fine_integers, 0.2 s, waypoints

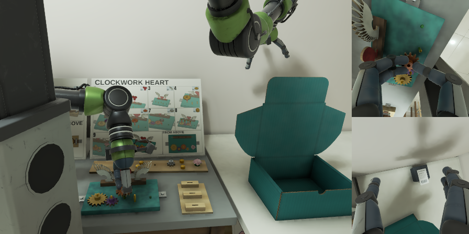R 729 -423 348, 56 -20 -81, 21 -91 37, 126, tips 0 -75 146, 12 74 147, -12 74 147. L 177 -77 42, 0 0 -100, -82 -57 -1, 6, tips 0 12 129, 12 -12 130, -12 -11 130. Base. Camera -356 -356 463, 91 24 -33, 27 -96 3
72942,-42342,34822,26945,4395,7803,12610,0,-7485,14559,1152,7364,14673,-1151,7364,14674,17744,-7730,4235,-27830,14461,-14,650,0,1211,12873,1152,-1150,13022,-1151,-1147,13042,0,0,0

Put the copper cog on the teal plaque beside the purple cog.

72951,-42383,34806,26938,4409,7773,12610,0,-7483,14560,1151,7360,14675,-1151,7360,14675,17779,-7721,3494,-27815,14509,-35,352,0,1080,12788,1152,-1022,12931,-1151,-1000,12979,6,3,2
